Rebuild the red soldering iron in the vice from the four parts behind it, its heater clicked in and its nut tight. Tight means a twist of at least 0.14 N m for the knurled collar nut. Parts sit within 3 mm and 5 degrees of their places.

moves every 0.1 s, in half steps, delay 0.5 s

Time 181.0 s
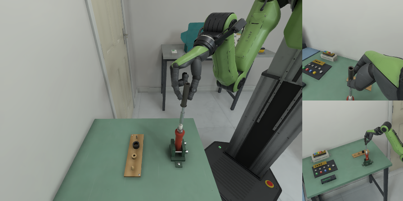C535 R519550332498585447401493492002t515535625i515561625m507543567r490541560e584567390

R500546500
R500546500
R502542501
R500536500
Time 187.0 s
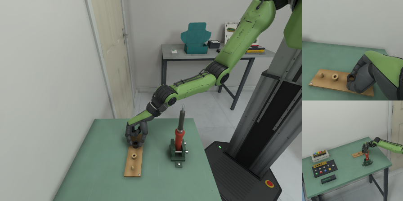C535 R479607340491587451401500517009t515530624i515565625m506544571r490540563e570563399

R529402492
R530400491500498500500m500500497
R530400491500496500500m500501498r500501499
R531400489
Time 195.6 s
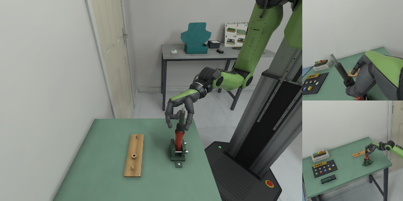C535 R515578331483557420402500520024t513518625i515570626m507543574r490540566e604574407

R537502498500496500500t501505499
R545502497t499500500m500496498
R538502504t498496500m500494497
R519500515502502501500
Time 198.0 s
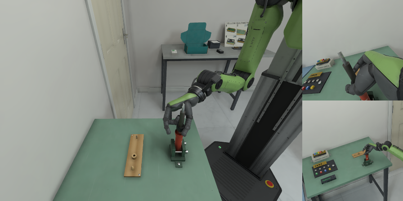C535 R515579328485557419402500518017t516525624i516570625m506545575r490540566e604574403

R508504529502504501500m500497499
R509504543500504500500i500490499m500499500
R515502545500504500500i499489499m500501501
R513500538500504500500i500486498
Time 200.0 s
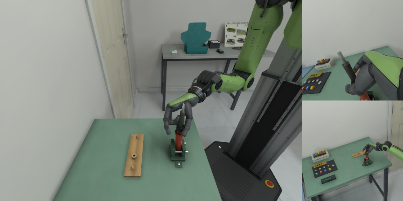C535 R514579328485557419402500519018t515523624i515570626m506544574r490540566e603574403

R508504532502504501500i500494499m500498499
R509504543500504500500t499498500i500491499m500499501
R516502544i500489499m500501501
R514500537500504500500i500487498
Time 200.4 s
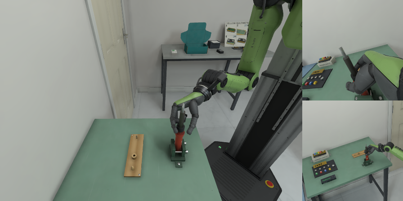C535 R522579329486557419401500517016t517528624i515575626m506544574r490540566e611574403

R490500523500504500500i501486498
R464500510500504500500i500495499
R468502502i500502501
Ri500505501
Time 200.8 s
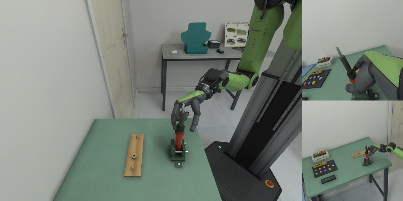C535 R523579335484557419402499519020t515524625i515577626m506543574r490540566e613575410

hold
R502498501500500500500
R497500498
R485500493
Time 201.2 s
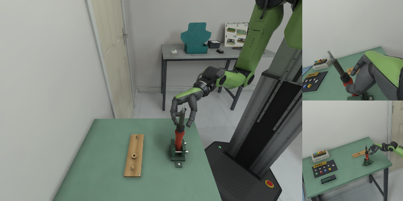C535 R519579337482557420402500521016t515524625i515566625m506544574r490540566e609575413

R476500486
R480500477
R488500470500498500500
R486504466500498500500
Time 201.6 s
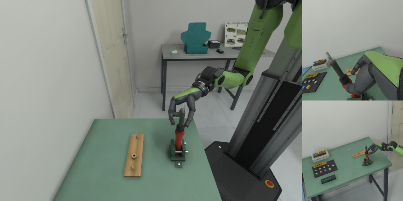C535 R519579338482557420402500522018t515524625i516570626m506544574r490540566e608575413

R483504466500498500500t503508499
R488502473500498500500t503510499
R498498480500498500500t503509499
R513498493500498500500t502508499
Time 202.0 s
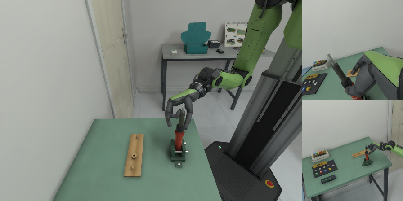C535 R516579334483557420402500521024t512518625i516570626m506544574r490540566e605575409

R527500498500498500500t502507499
R537500498500496500500
R542502498t499499500m500496498
R536502503t499496501m500495497
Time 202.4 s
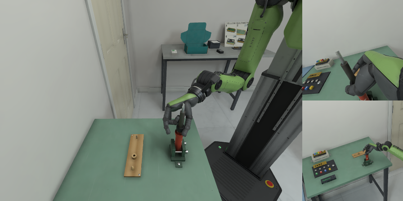C535 R514580328485557420402500519019t515523624i516570626m506544574r490540566e604574403

R519500515502502501500t498495501m500497500
R508502532500504500500i500494499m500497500
R508502545500504500500i500491499m500499501
R515502545500504500500i499489498m500501500
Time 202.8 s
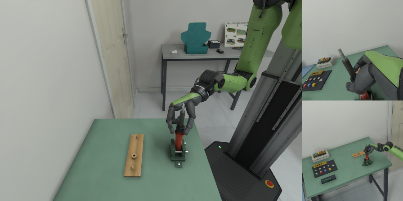C535 R520580329487557419401500517014t517529624i516570626m506546574r490540566e610574403

R514500537i500486498
R488500521500504500500i500486498
R461502507500504500500i500496500
R452502496501504498500i500503501m500500501
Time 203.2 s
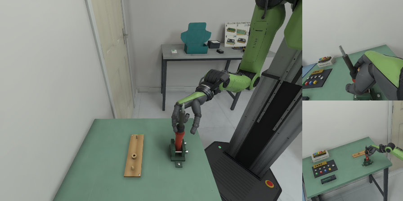C535 R522580332485557419402500518021t515524625i515579626m506542574r490540566e612575408

R461500487
R480498477500500500500
R491500470500498500500t502502500i500502500
R486502466500496500500t504505500
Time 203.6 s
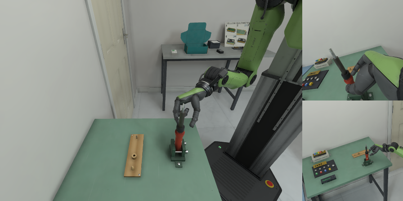C535 R520580337482557420402499521015t515524625i515565624m506543574r490540566e610575413

R483502466t505507499
R488502473t504509499
R499500482500498500500t503509499
R513498493499498502500t502508499
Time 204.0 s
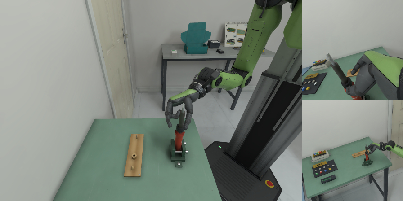C535 R516579333483558420402500521023t512518625i515569625m506543574r490540566e605575409

R528500499500498500500t501507499
R538500500500496500500t500504499
R544502496t499500500m500497498
R536502503t498496501m500495497
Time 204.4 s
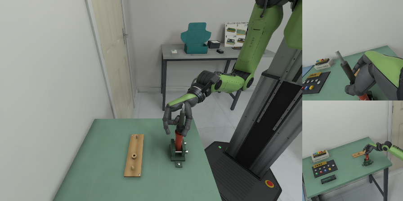C535 R514580328485558420402500519019t516523624i515570625m506543574r490540566e603574403

R518500516502502501500t498495501
R507504531i500494499m500497499
R509504543500504500500i500491499m500499500
R516502544498504499500i500489499m500501501
